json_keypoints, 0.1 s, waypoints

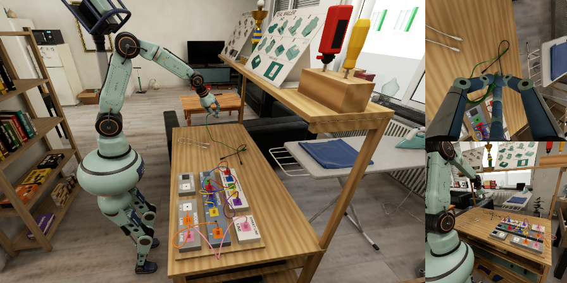R 549 136 1119, 46 16 -88, 69 -68 24, 4, tips 0 -12 145, 5 3 142, -9 8 145. Base. Camera 358 -978 1580, 13 86 -50, 99 -15 0
{"arm": {"points": [494.2, 117.5, 1224.1, 540.4, 144.5, 1116.0, 557.3, 127.8, 1121.8], "thumb": [0.0, -12.4, 145.2], "index": [5.1, 2.8, 142.3], "middle": [-9.3, 8.3, 145.2]}, "base": [0.0, 0.0, 0.000]}

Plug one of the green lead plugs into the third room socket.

{"arm": {"points": [470.3, 123.2, 1289.8, 512.0, 129.9, 1177.0, 520.3, 112.1, 1180.8], "thumb": [-1.0, -2.4, 140.2], "index": [1.5, 1.4, 140.2], "middle": [2.7, -3.7, 136.2]}, "base": [0.0, 0.6, 0.000]}
